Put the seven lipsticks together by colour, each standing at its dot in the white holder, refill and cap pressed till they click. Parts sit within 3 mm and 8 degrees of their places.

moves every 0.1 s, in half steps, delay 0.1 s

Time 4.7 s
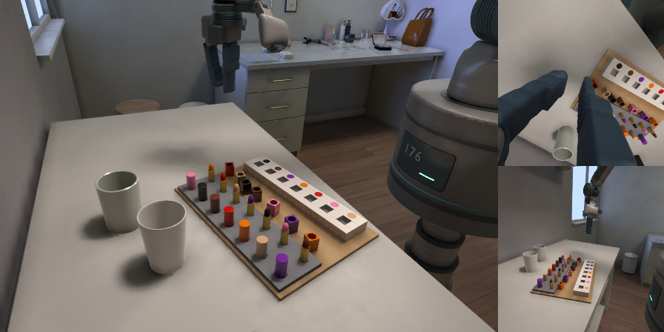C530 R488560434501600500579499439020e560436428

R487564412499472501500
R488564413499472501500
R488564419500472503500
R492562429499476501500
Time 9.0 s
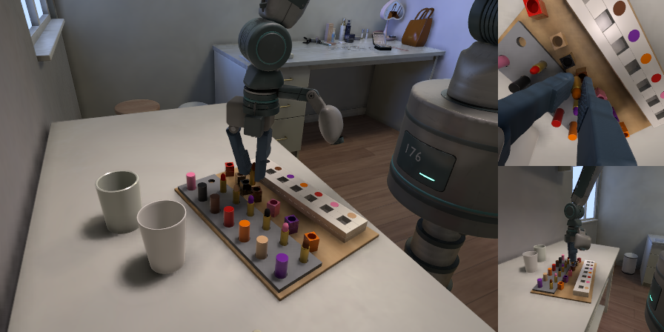C530 R510587389500600500594500467012e559441402

R566500424497500497500
R562500419
R556500416
R549500417499502499500
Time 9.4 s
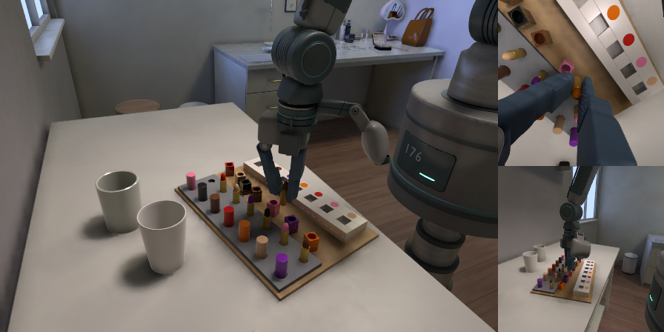C530 R523587372501600500594499467012e565439391

R540498423
R528498442
R519498464
R508498485499500499500
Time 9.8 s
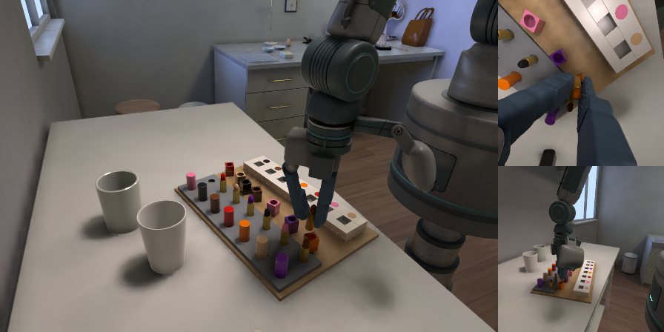C530 R531588358501600500594499466012e569440383

hold
hold
hold
hold
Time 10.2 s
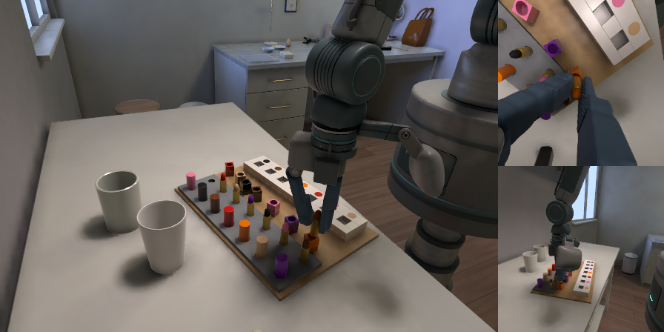C530 R532588356502600499594498466012e569440383

hold
hold
R501498504
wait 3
R499498501499500499500
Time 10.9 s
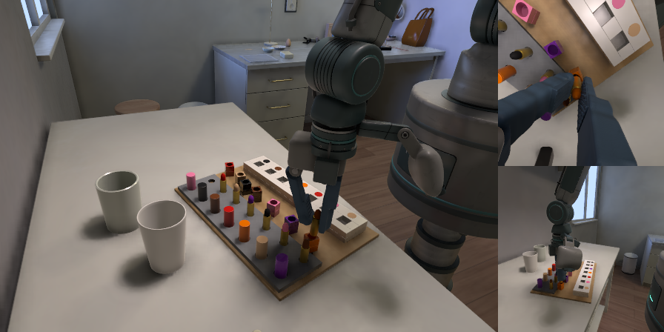C530 R531588357502600499594498466012e569440383

R499500501497500497500
R500502503
R500502503
R500504503
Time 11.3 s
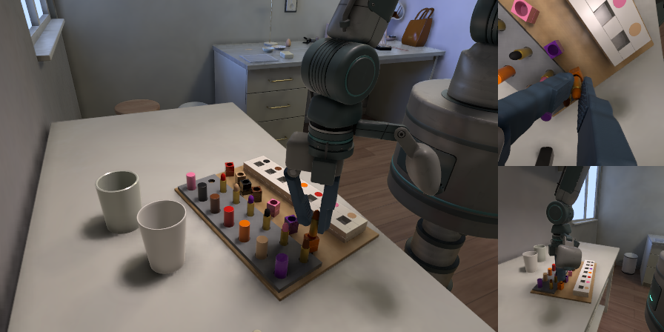C530 R531588357503600498594496466012e568441383

R501508501
R501512501
R501516501
R501522501500500500500
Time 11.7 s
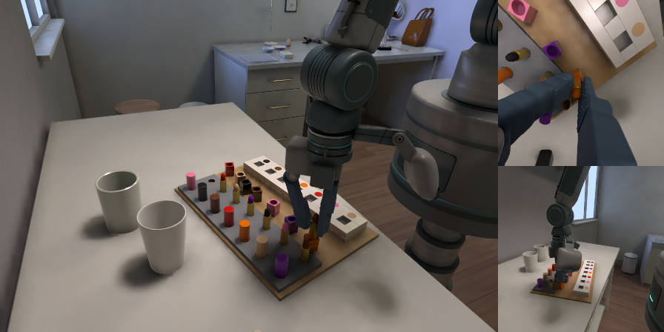C530 R531591357503600498594496466012e567443382

R501528501
R501530501
R501538501
R503540503
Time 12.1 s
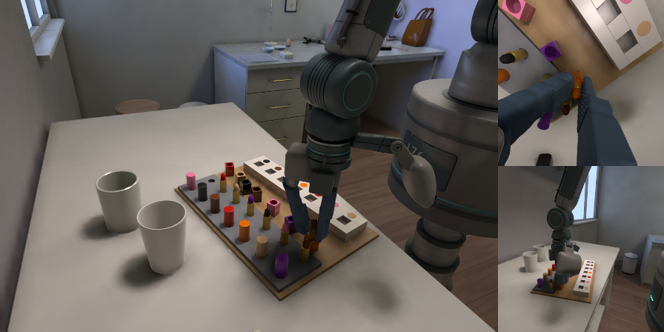C530 R531593357502600498594497466011e565444381

hold
hold
hold
R504516502
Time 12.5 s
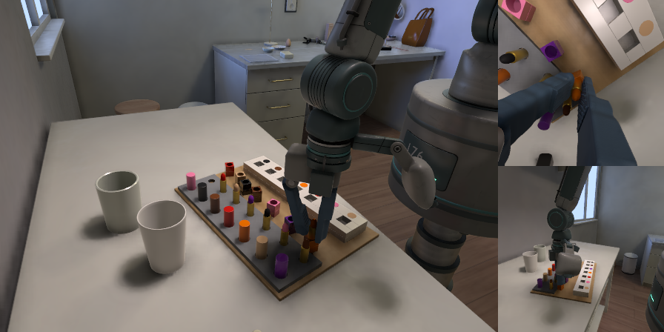C530 R531593357502600498594498466011e565445381

R506494503
R504464504
R504438507
R506446524500496500500
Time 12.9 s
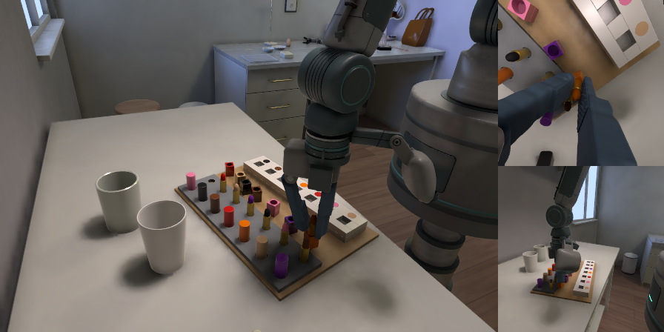C530 R531587357503600498594496466011e569440384

R502474544500490500500
R498494569500486500500
R496496588501482501500
R500496600501480501500
